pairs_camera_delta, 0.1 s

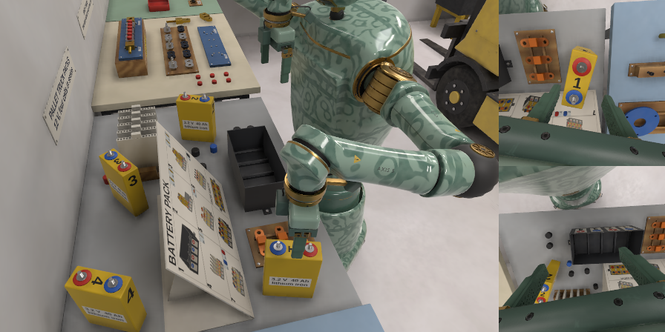R 68 -266 954, -1 73 68, 40 63 -67, 110. L 90 135 676, -1 74 68, -5 68 -74, 64. Base. Camera 772, 1 -74 -68

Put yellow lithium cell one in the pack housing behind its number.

R: position x=+0 y=+0 z=+0 | L: position x=+1 y=+14 z=+24 rotation rx=+0.0 ry=+0.7 rz=+0.6 | base forward=+0 left=+0 turn_left=+0.0
